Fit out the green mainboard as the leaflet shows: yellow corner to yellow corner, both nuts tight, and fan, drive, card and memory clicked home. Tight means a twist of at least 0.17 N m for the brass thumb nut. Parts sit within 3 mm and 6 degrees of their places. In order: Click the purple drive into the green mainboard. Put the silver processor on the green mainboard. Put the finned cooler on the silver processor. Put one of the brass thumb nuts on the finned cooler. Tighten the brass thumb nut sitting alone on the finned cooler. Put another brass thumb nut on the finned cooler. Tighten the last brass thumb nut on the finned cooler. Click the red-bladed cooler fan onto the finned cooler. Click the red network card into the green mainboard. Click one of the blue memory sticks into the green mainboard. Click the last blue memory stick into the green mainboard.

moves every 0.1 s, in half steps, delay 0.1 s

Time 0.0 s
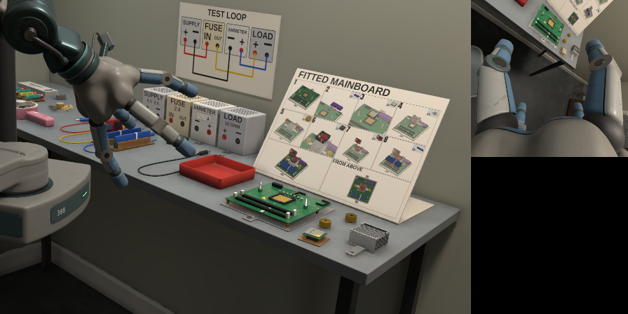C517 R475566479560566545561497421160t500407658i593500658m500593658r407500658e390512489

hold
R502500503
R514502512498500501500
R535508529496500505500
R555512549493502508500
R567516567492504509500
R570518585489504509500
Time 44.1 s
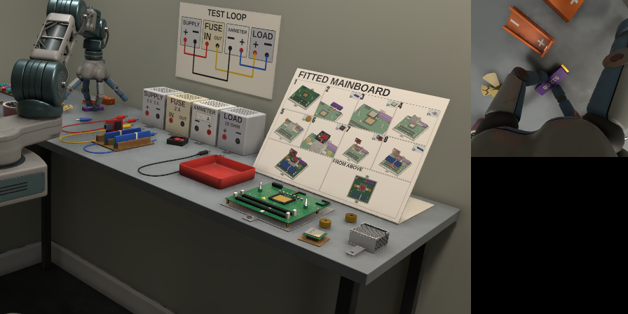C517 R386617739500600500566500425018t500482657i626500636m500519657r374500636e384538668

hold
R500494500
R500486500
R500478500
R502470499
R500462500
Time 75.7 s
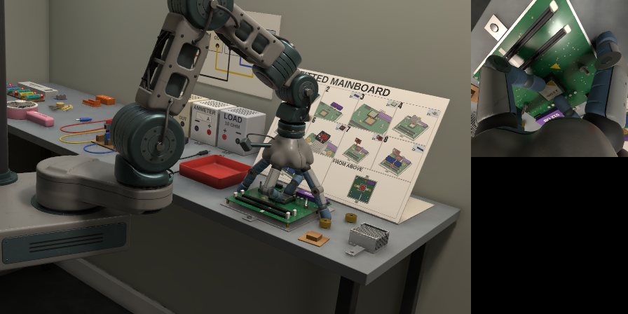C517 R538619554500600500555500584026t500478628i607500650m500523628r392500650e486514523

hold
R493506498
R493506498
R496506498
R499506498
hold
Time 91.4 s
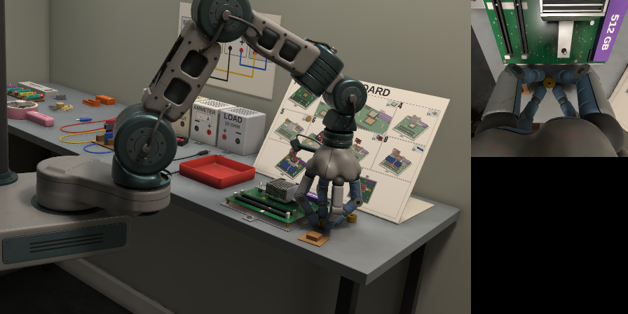C517 R559616530500600500600500510033t500473657i526500656m500526656r474500656e496518516

R500502500
R500502500501500502500t500504500i494500500r505500500
Rt500505500i494500500m500494500r506500500
R500500500t500505500i494500500m500494500r506500500
Rt500505500i494500500m500494500r506500500
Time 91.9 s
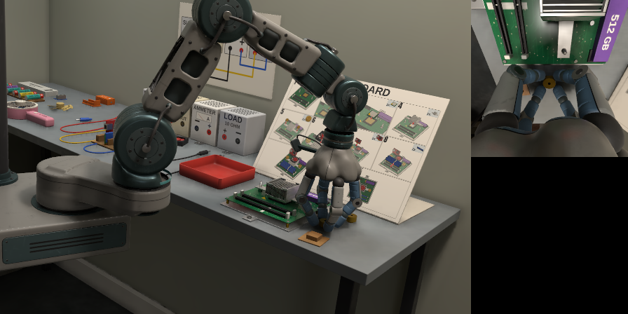C517 R559616530500600500600500510025t500478657i522500658m500522658r478500658e496518516

Rt500505500i497500500m500494500r503500500
Rt500502499i495500498m500495498r505500498
Rt500505497i490500495m500491495r510500495
R500496500i489500494m500490494r511500494
R500474500t500506497
R500444500e481492492
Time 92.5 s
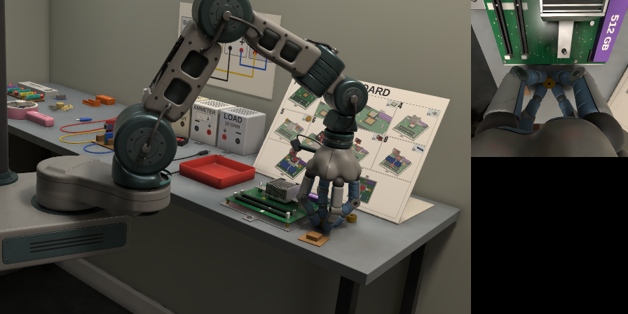C517 R559614530500600500600500510020t500480657i519500658m500519658r481500658e496518516

R501414502e473488491
R498396504e471486495
R491388514e470486500
R481396527
R465442552
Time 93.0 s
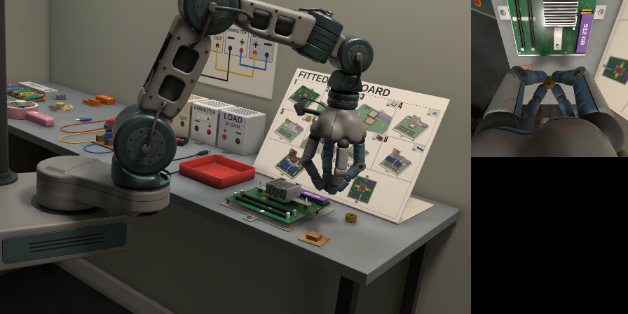C517 R558591532500600501600500510019t500480657i519500658m500519657r481500657e487514515

R456496571
R465544557
R482568529
R493568508
R497556502
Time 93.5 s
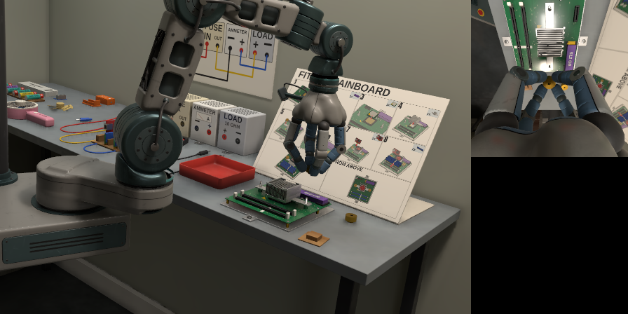C517 R550596544500600500600500510019t500480657i519500658m500519657r481500657e485513519

R500542500
R502532499
R500516500
hold
hold
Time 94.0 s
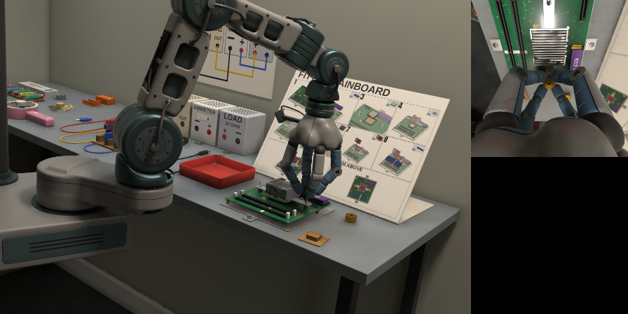C517 R550605544500600500600500510019t500480657i519500658m500519657r481500657e487514519

hold
R500504500502500499500
R500510500
R500512500
R500512500
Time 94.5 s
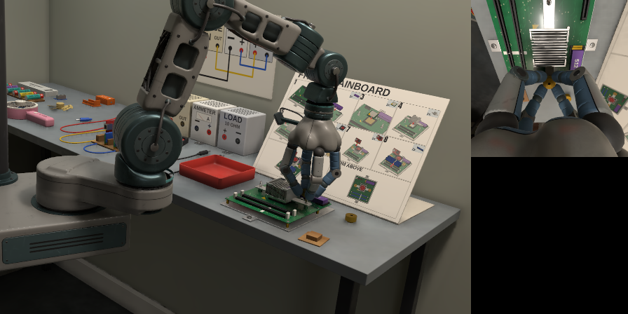C517 R550607544500600501600500510019t500480657i519500658m500519657r481500657e487514519

R500512500
R500512500
hold
hold
R500500500
hold
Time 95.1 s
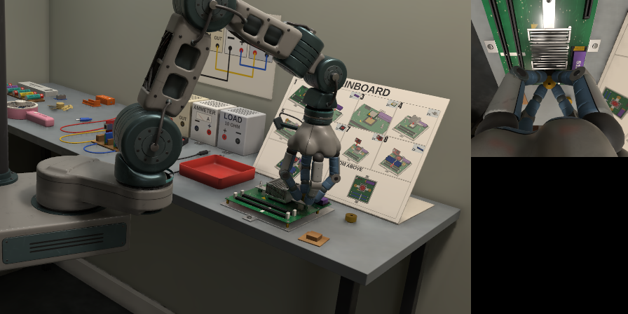C517 R550609544500600501600500510024t500478657i521500658m500521658r479500658e488514519

Rt500504498i493500497m500493497r507500497
Rt500501499i498500499m500498499r502500499
Rt500499500i501500500m500501500r499500500
Rt500497500i503500500m500503500r497500500
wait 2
Ri502500500m500502500r498500500
R500494500
R500488500r499500500
R500478500
R500474500
R500482500
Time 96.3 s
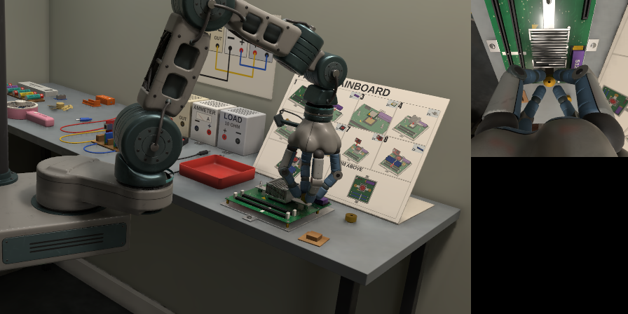C517 R550605544500600501600500510027t500477657i523500658m500523658r477500658e487514519

hold
hold
hold
R500498500t500511501i488500500m500488500r512500500
R500496500497494500500
R500496500497458500500t500506500i494500499m500494499r506500499
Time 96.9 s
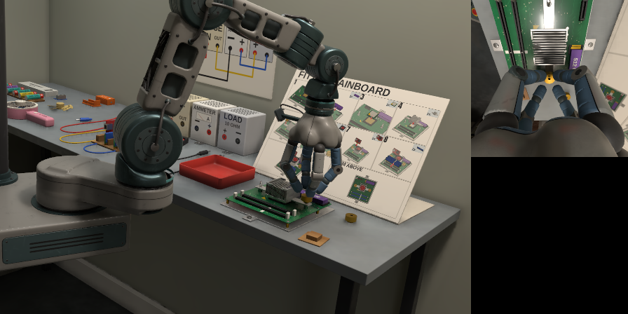C517 R550604544500600500599500511013t500484658i517500658m500516658r483500658e486514519

R498498501500420500500t500509495i485500493m500485493r515500493
R499500498500402500500t500502499i498500499m500498499r502500499
R500500500500398500500t500511495i485500492m500485492r515500492
R501500502500396500500t500505498i493500497m500493497r506500497
R500500500500398500500t500502500i497500499m500497499r503500499
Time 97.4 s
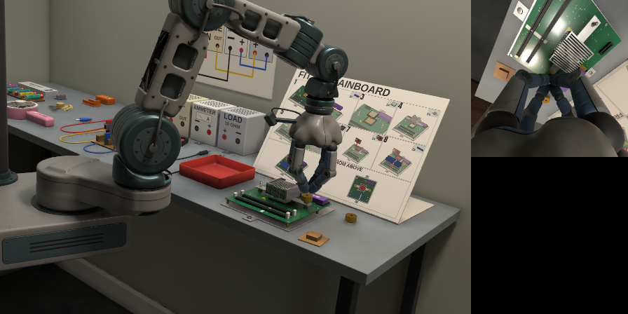C517 R550603544500600501558499582002t500490656i511500656m500510656r489500656e487514518

R499500498500398500500t500501500
R500500500500398500500e503506490
R500500500500396500500
R500500500500396500500
R501498502500398500500
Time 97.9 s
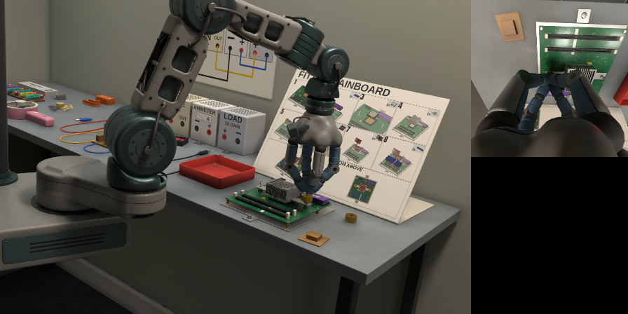C517 R550603544500600500460499591004t500488657i512500657m500512657r488500657e487515516

R500500500500398500500
R500500500500398500500
R500500500500398500500
R500500500500398500500
R500502500502404499500
